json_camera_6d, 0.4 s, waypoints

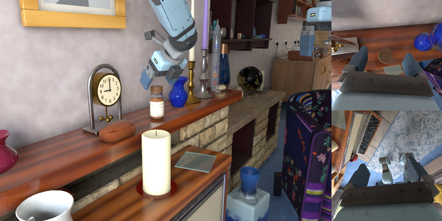R 405 -151 693, 0 96 27, 99 -4 14, 94. L -23 -91 837, -39 61 69, 79 -16 59, 87. Camera 401, 0 -96 -27
{"right": {"position": [0.405, -0.151, 0.693], "rotation": [-0.150, -0.264, 0.953, 0.989, -0.042, 0.144], "gripper": 0.094}, "left": {"position": [-0.023, -0.091, 0.837], "rotation": [-0.471, -0.779, 0.414, 0.789, -0.163, 0.592], "gripper": 0.087}}

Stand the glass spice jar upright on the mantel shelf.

{"right": {"position": [0.405, -0.151, 0.693], "rotation": [-0.150, -0.264, 0.953, 0.989, -0.042, 0.144], "gripper": 0.094}, "left": {"position": [-0.032, -0.078, 0.852], "rotation": [-0.475, -0.779, 0.410, 0.784, -0.164, 0.598], "gripper": 0.058}}
